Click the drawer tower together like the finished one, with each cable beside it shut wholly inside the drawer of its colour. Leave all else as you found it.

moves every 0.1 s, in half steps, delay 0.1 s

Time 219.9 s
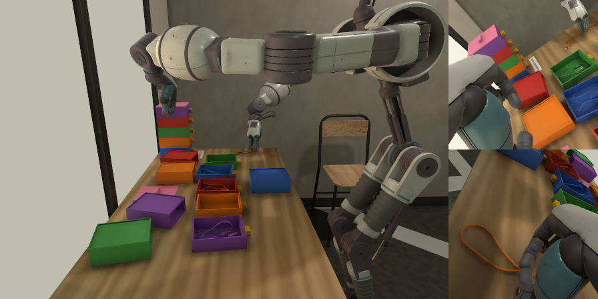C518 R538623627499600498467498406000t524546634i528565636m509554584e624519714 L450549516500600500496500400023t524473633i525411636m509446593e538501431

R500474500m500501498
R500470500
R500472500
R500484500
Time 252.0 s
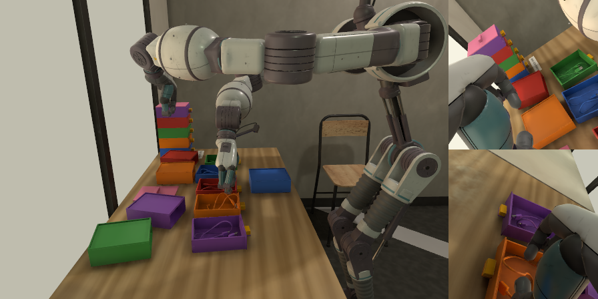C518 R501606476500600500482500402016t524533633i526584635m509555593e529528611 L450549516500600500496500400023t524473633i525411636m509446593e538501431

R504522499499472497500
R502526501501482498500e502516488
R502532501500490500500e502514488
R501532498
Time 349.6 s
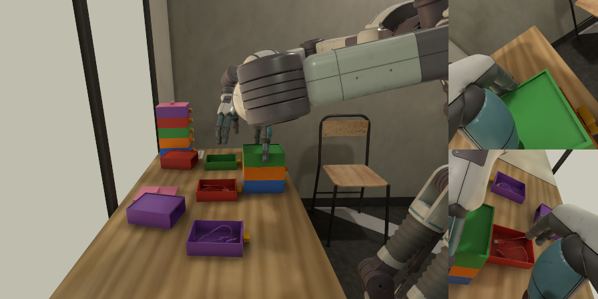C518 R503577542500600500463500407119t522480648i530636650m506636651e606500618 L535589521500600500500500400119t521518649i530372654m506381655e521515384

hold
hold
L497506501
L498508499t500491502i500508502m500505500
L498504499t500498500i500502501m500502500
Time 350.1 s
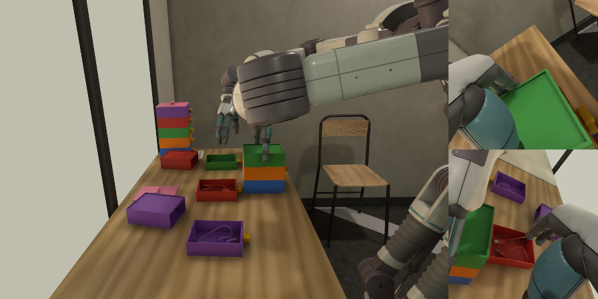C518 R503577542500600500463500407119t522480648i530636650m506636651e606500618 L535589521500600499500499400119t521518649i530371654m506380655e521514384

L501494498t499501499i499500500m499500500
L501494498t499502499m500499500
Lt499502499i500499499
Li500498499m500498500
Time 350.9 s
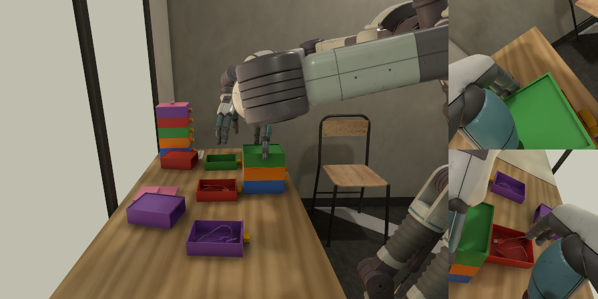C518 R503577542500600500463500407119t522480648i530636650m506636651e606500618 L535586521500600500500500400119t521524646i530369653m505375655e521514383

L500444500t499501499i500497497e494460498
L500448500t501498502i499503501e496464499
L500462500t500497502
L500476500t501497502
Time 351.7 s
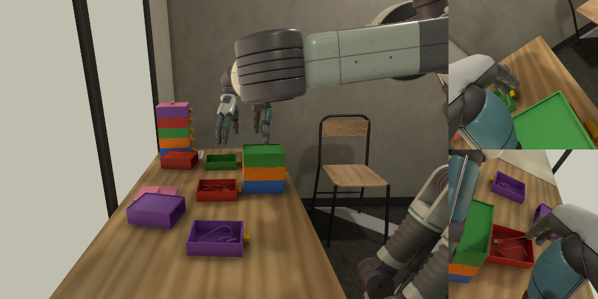C518 R503577542500600500463500407119t522480648i530636650m506636651e606500618 L535573521500600500500500400119t523524646i530360648m505360649e520505382

B500499500
B499496500
B499492500
B498489500
B498486500
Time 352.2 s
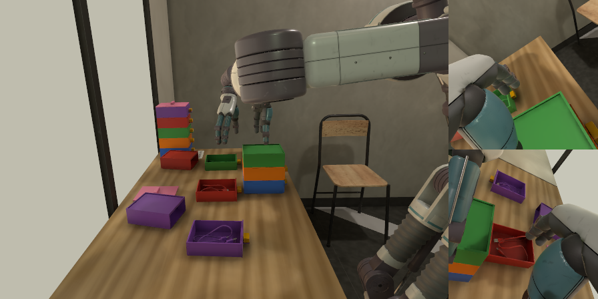C518 R503577543500600500463500407119t522480648i530636650m506636651e606500620 L535573522500600500500500400119t522524646i530360648m505360649e520505384

B497483500
B497480500
B496478500
B496475500
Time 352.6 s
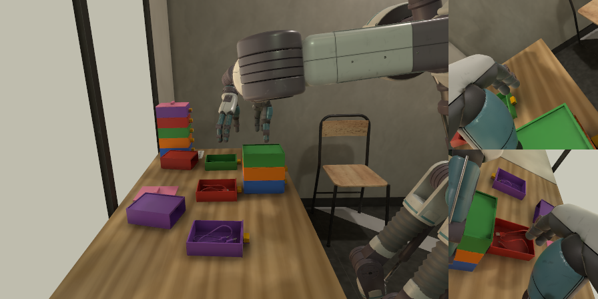C518 R504577550500600500463500407119t522480648i530636650m506636651e607500627 L537573529500600500500500400119t522524646i530360648m505360649e522505391

B496473500
B495471500
B495468500
B494466500
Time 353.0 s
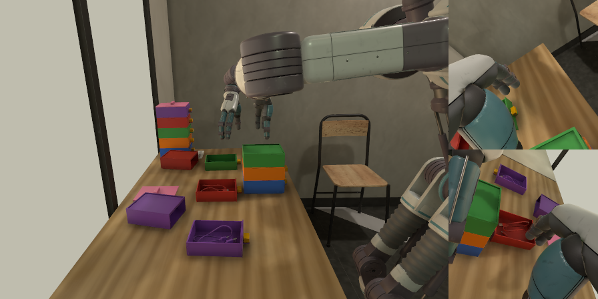C518 R506577561500600500463500407119t522480648i530636650m506636651e609500638 L539573540500600500500500400119t522524646i530360648m505360649e524505402

B494464500
B494463500
B494462500
B494461500
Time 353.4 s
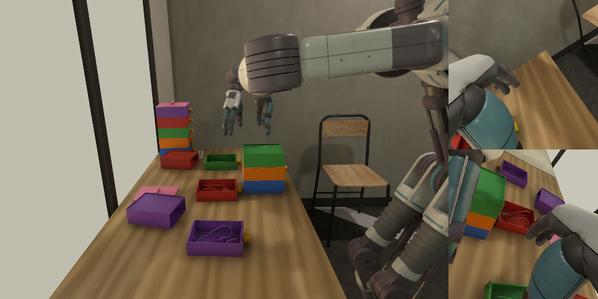C518 R509577576500600500463500407119t522480648i530636650m506636651e612500652 L542573555500600500500500400119t522524646i530360648m505360649e527505417

B494460500
B493459500
B493459500
B493459500
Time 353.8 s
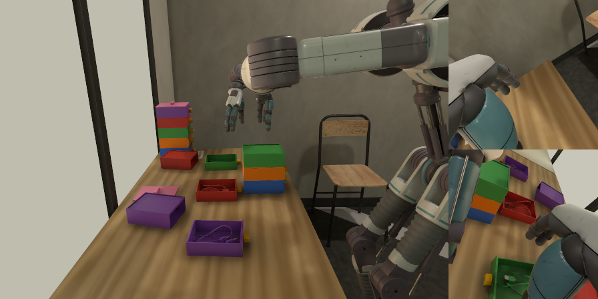C518 R512577593500600500463500407119t522480648i530636650m506636651e615500669 L545573572500600500500500400119t522524646i530360648m505360649e530505433

B494459500
B494459500
B493460500
B493461500
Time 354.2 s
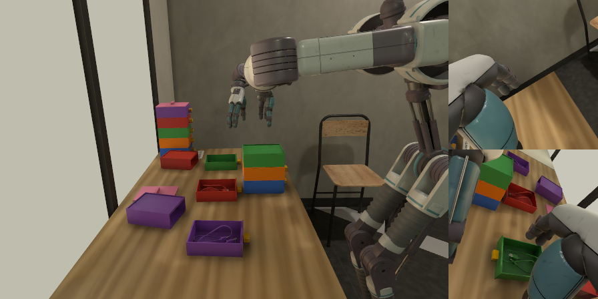C518 R516577610500600500463500407119t522480648i530636650m506636651e619500686 L548573589500600500500500400119t522524646i530360648m505360649e533505451

B494462500
B494464500
B494465500
B495467500
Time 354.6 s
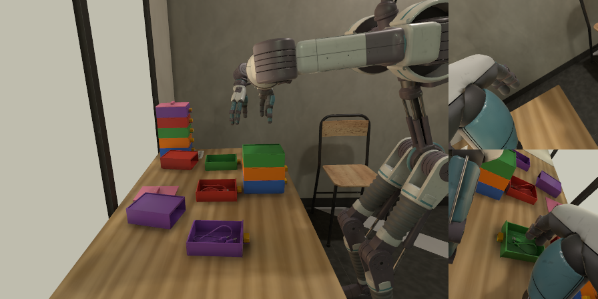C518 R519577626500600500463500407119t522480648i530636650m506636651e622500702 L551573605500600500500500400119t522524646i530360648m505360649e536505466

B495469500
B495471500
B496473500
B496475500
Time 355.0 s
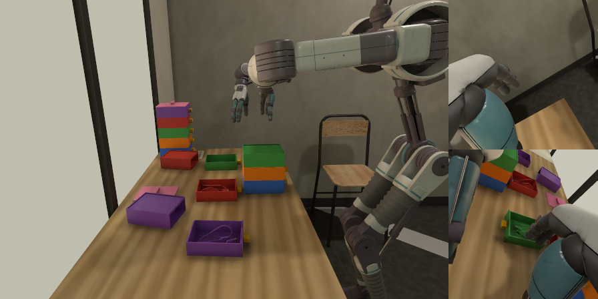C518 R521577639500600500463500407119t522480648i530636650m506636651e624500715 L554573618500600500500500400119t522524646i530360648m505360649e538505480

B496478500
B497481500
B498484500
B498487500
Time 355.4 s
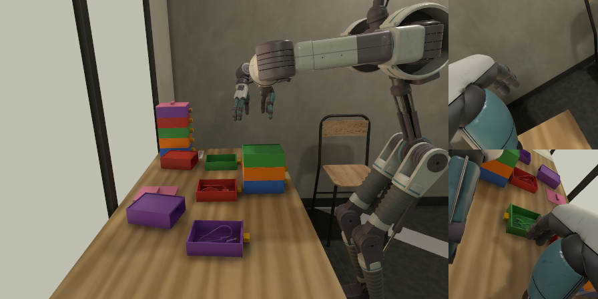C518 R523577649500600500463500407119t522480648i530636650m506636651e626500725 L555573628500600500500500400119t522524646i530360648m505360649e540505489

B498490500
B499493500
hold
hold
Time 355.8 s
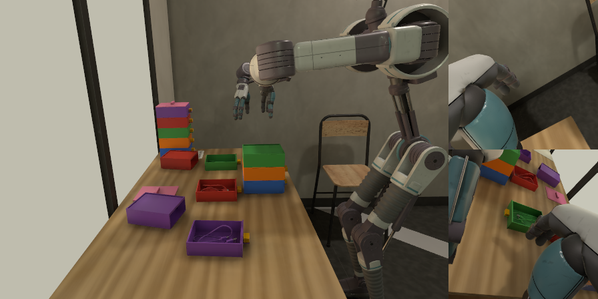C518 R524577653500600500463500407119t522480648i530636650m506636651e627500729 L556573632500600500500500400119t522524646i530360648m505360649e541505494

hold
R486506472500496500500 L492498461500498500500t500499501i500503502m500502501
R472514444500492500500 L486498428500494500500t500496503i500505503m500504503
R459522419500488500500 L478496402500492500500t500497501i500503501m500501500e519492399
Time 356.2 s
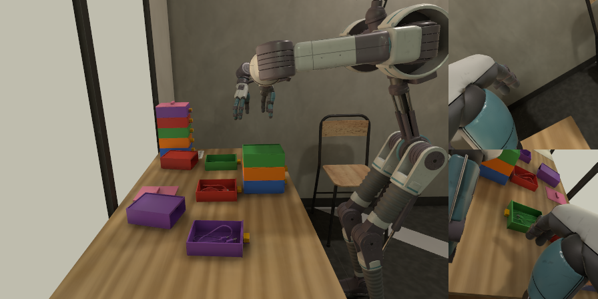C518 R523577652500600499464499407119t522480648i530636650m506636651e625500729 L556573630500600500500500400119t522523646i530361648m505361649e541505491

R453524406502486501500 L477496391500492500500t500498501i500502501m500501501e525488392
R450526403502484501500 L476496389500494500500t500498500i500502501m500501500e533488389
R450524403500484500500 L477498391501494498500t500494502i500505502m500503501e538490391
R451524406500484500500e407514444 L477496391499492497500t500500501i500501500m500501501e543488394
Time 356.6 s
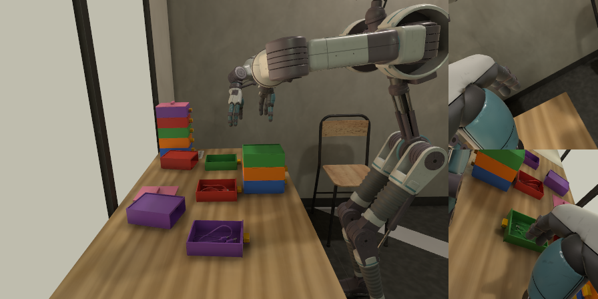C518 R513582633500600500474500404119t522480648i530636650m506636651e607503721 L551572608499600501506501400119t522520648i530365650m505363651e547503469

R452526404499484502500e411516439 L478496389498492499500t499500500i500501500e549490396
R450524403499486502500e415518434 L478496389498492499500t500496501i500502501m500502500e555490398
R452526402500486500500e416522428 L478498389498492499500t500501500i500498500m500501500e560490402
R452524404499484502500e420522425 L477496391498492499500e564490408
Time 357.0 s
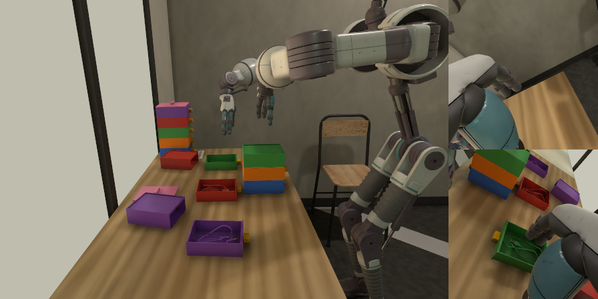C518 R503587613501600500485500401119t522480648i530636650m506636651e587507708 L547571585500600501511501401119t521517649i529367651m505364651e557501447

R452522408499486502500e427522423 L477494391498492499500t500503499e568490411
R459520421499488502500e439520431 L477496391500492500500e573492415
R466516436501490503500 L477496391500492500500e575492420
R482508465 L477496391498492499500e578494425
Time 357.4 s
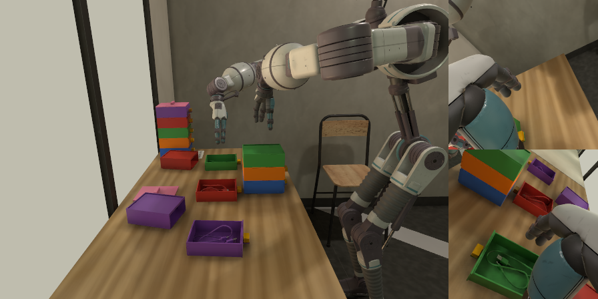C518 R493592594501600500495500400119t522480648i530636650m506636651e572512692 L542570562499600501517501401119t521519649i530365651m505365651e572500427

R496502488 L477496391498492499500e577494433
L479496392498492499500e580494436
L479498392499492497500e578496444
R497498501 L477494391498492499500e578494448
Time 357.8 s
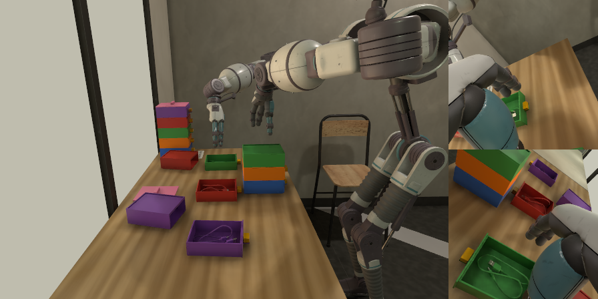C518 R491593589500600501498501400119t522480648i530636650m506636651e568513688 L537569539500600501523501403119t521519649i530365651m505365651e589499412

L477498391498494499500e574496455
L477498391498492499500e573494459
L476496393500492500500
L480496403500492500500
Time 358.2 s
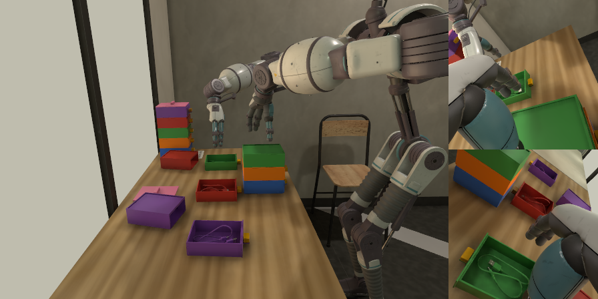C518 R491593589500600500497500400119t522480648i530636650m506636651e569512688 L533569516500600500528500404119t521519649i530365651m505365651e605498402

L483498417498494499500
L489498450
hold
hold
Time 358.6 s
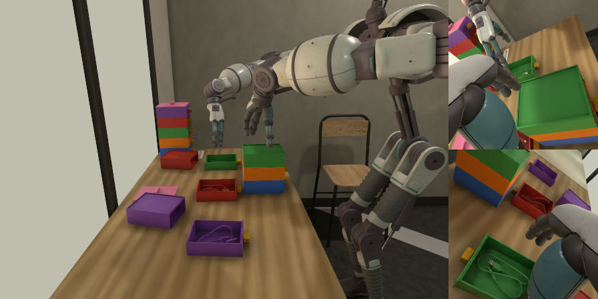C518 R491593589500600500497500400119t522480648i530636650m506636651e569512688 L529568499500600501532501405119t521519649i530365651m505365651e616498397

hold
hold
hold
R501498498
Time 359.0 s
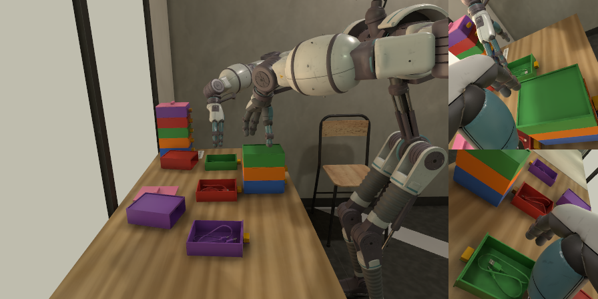C518 R491593590500600500497500400119t522480648i530636650m506636651e569512688 L529568500500600500532500405119t521519649i530365651m505365651e616498398

hold
hold
L502500501
hold
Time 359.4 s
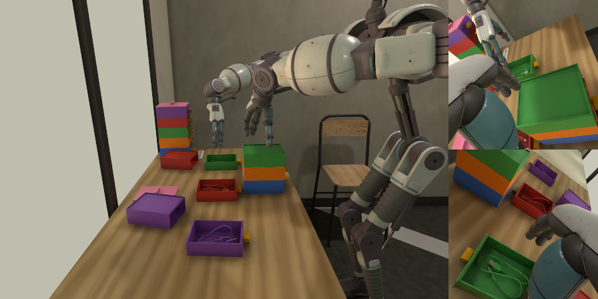C518 R491593589500600500497500400119t522480648i530636650m506636651e568512688 L529568500500600500532500405119t521519649i530365651m505365651e616498398

hold
R515516488498498499500
R527536477
R538554468
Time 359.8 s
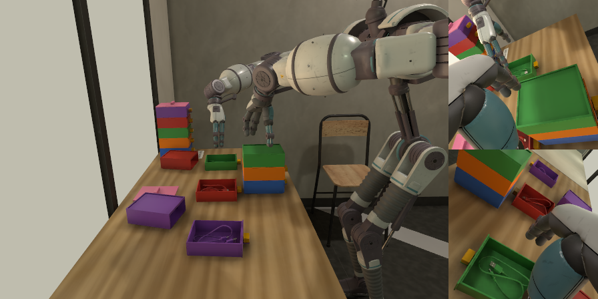C518 R493595588500600500498500400119t522480648i530636650m506636651e569513688 L530568500500600500532500405119t521519649i530365651m505365651e616498398

R539556465500498500500
R533558471e497522489
R523556480e497522489
R509554490e499524489
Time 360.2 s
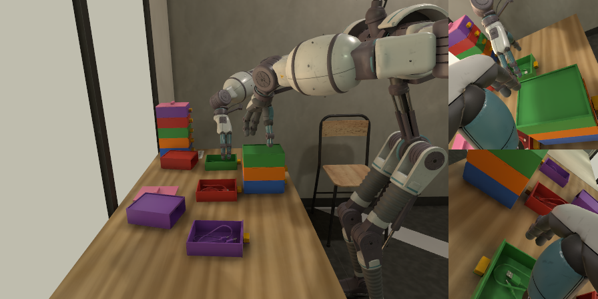C518 R500607582500600500499500400119t522480648i530636650m506636651e569519686 L530568500500600500532500405119t521519649i530365651m505365651e616498398

R503552497t500501501i500499501m500499501e499528489 L500502500
R500542500t500504503i500496503m500496503
R500532500t500505503i500495503
R501516498t500506503i500493503m500495503
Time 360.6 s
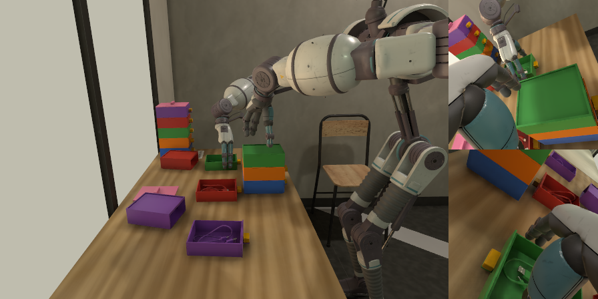C518 R501617581500600500499500400119t521482650i530634652m506634653e568524684 L530568500500600500532500405119t521519649i530365651m505365651e616498398

Rt500507502i500493502m500495501 L500500500
R500500500t500502501i500499501m500494501
Ri500501500m500495500
Rt500499500i500503499m500495500
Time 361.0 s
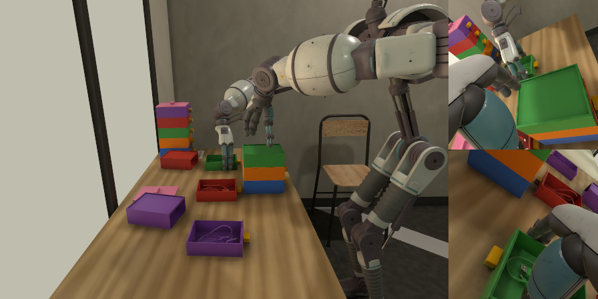C518 R501618581500600500499500400119t521485651i530630653m506628654e569525683 L530568499500600500532500405119t521519649i530365651m505365651e616498398

R500500500m500495500
R500498500m500495500
Rm500495500
R500498500t500506502i500497501m500499500
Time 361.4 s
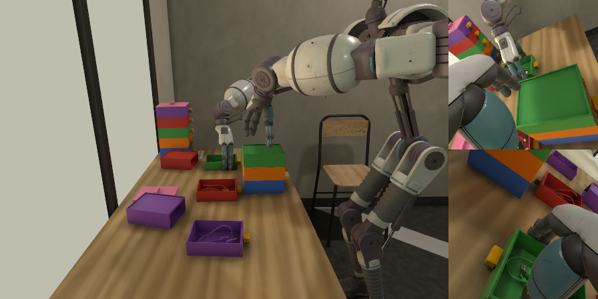C518 R501618581500600500499500400119t521484651i530632653m506623654e569525684 L530568500500600500532500405119t521519649i530365651m505365651e616498398

Rt500513503i500493502m500497500
Rt500519504i500489503m500495500
Rt500517504m500493501
R500498500t499518503i500487504m500487500
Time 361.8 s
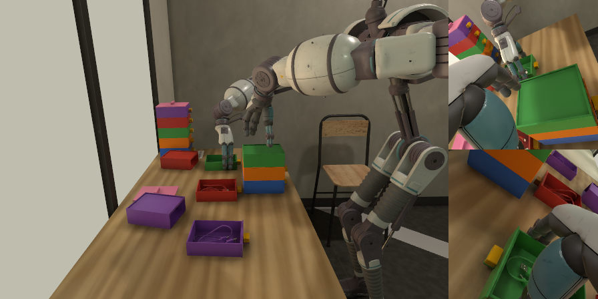C518 R501618581500600500499500400114t522491653i530628654m506623654e569525684 L530568500500600500532500405119t521519649i530365651m505365651e616498398

R500486500i500487504
R500470500 L498502499
R500448500m500490500e499470510
R502432501e499460515
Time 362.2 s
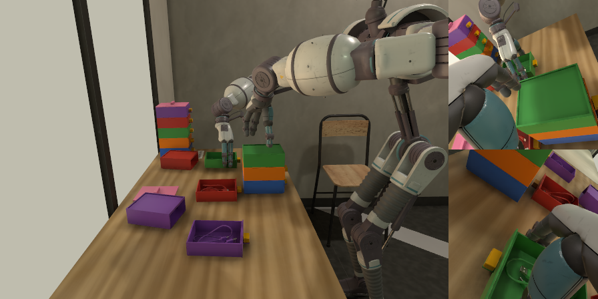C518 R501613581500600500499500400114t521489652i531627655m506619655e569523684 L529568499500600500532500405119t521519649i530365651m505365651e616498398

R514420509e508456526
R535424516t501520504m500492500e521458539
R561436526499498497500i499492502m500491500e535462552
R583452536499498496500e551468563
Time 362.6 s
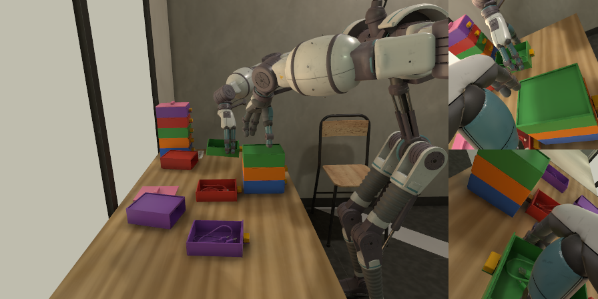C518 R505598583500600500499500400111t521491653i530624655m505619655e571515690 L529568499500600500532500405119t521519649i530365651m505365651e616498398

R597464543e560474568
R599464539e563474565
R605470526499498496500e560480556
R606472512500498494500e553482545
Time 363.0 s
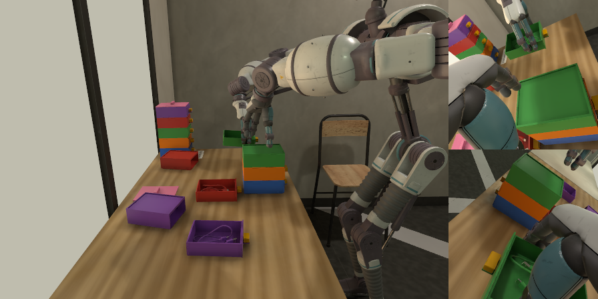C518 R526590591501600500500500400111t521491653i530624655m505619655e583508704 L529568500500600500532500405119t521519649i530365651m505365651e616498398

R608478494e540486532
R604484478499498496500e527490521
R602490460499498496500e508494507
R595494447500498494500e493498496
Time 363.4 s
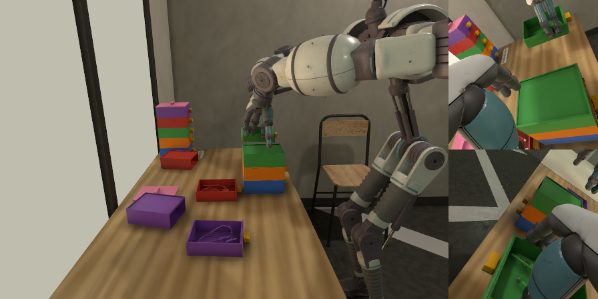C518 R548586589504600499501499400111t521491653i530624655m505619655e592505712 L529568499500600500532500405119t521519649i530365651m505365651e616498398

R592496440e480502483
R591498435501498496500e472506478
R590500433499498496500e465512472
R587500430e458516461
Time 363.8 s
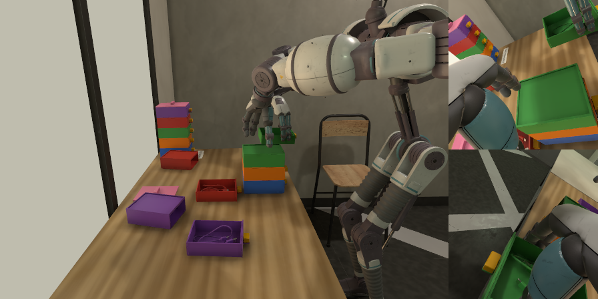C518 R568585576506600500502500400111t521491653i530624655m505619655e588505709 L529568499500600500532500405119t521519649i530365651m505365651e616498398

R578500423499498497500
R569498413499498497500
R551498403499498496500
R537498396e421530402
